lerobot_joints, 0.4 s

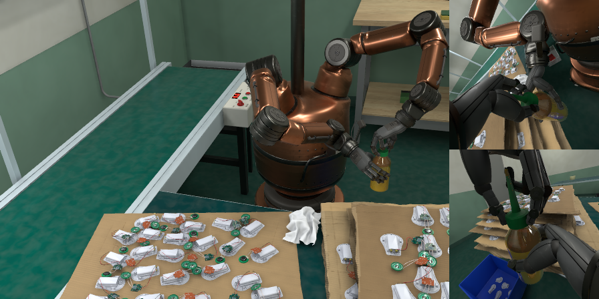R joints 32 83 39 132 -4 -80 -1, 448 39 120, 44 73 -52, 86 -52 0, 47, tips 13 13 105, 17 70 106, 4 74 105, -11 76 102. L joints 23 54 42 97 -21 51 -84, 443 30 194, -1 0 -100, 34 94 0, 24, tips 17 -21 104, 20 -58 105, 3 -57 105, -8 -36 47. Torso joints 136. Camera 1469 -963 1043, -79 34 -51, 43 90 -7
{"right_j1.pos": 31.6, "right_j2.pos": 83.3, "right_j3.pos": 39.1, "right_j4.pos": 132.0, "right_j5.pos": -4.2, "right_j6.pos": -80.3, "right_j7.pos": -0.7, "right_grip.pos": 58, "right_thumb_x.pos": 12.8, "right_thumb_y.pos": 12.6, "right_thumb_z.pos": 104.8, "right_index_x.pos": 17.4, "right_index_y.pos": 70.1, "right_index_z.pos": 106.2, "right_middle_x.pos": 3.8, "right_middle_y.pos": 73.9, "right_middle_z.pos": 104.8, "right_ring_x.pos": -10.8, "right_ring_y.pos": 75.9, "right_ring_z.pos": 102.3, "left_j1.pos": 23.0, "left_j2.pos": 53.7, "left_j3.pos": 42.2, "left_j4.pos": 96.9, "left_j5.pos": -21.1, "left_j6.pos": 51.0, "left_j7.pos": -84.3, "left_grip.pos": 30, "left_thumb_x.pos": 16.9, "left_thumb_y.pos": -21.1, "left_thumb_z.pos": 104.1, "left_index_x.pos": 19.9, "left_index_y.pos": -58.1, "left_index_z.pos": 105.2, "left_middle_x.pos": 3.0, "left_middle_y.pos": -57.4, "left_middle_z.pos": 105.0, "left_ring_x.pos": -8.3, "left_ring_y.pos": -35.8, "left_ring_z.pos": 46.8, "t1.pos": 135.9}

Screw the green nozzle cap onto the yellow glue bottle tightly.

{"right_j1.pos": 31.9, "right_j2.pos": 83.0, "right_j3.pos": 39.0, "right_j4.pos": 132.1, "right_j5.pos": -4.3, "right_j6.pos": -79.4, "right_j7.pos": -0.7, "right_grip.pos": 40, "right_thumb_x.pos": 14.7, "right_thumb_y.pos": 43.5, "right_thumb_z.pos": 96.8, "right_index_x.pos": 17.0, "right_index_y.pos": 54.6, "right_index_z.pos": 105.3, "right_middle_x.pos": 4.1, "right_middle_y.pos": 64.9, "right_middle_z.pos": 103.9, "right_ring_x.pos": -10.7, "right_ring_y.pos": 74.5, "right_ring_z.pos": 102.4, "left_j1.pos": 22.9, "left_j2.pos": 54.6, "left_j3.pos": 42.6, "left_j4.pos": 95.6, "left_j5.pos": -21.5, "left_j6.pos": 53.5, "left_j7.pos": -86.3, "left_grip.pos": 11, "left_thumb_x.pos": 10.5, "left_thumb_y.pos": -58.1, "left_thumb_z.pos": 86.1, "left_index_x.pos": 17.5, "left_index_y.pos": -37.4, "left_index_z.pos": 97.3, "left_middle_x.pos": 4.2, "left_middle_y.pos": -37.8, "left_middle_z.pos": 96.1, "left_ring_x.pos": -8.3, "left_ring_y.pos": -35.7, "left_ring_z.pos": 46.9, "t1.pos": 136.0}
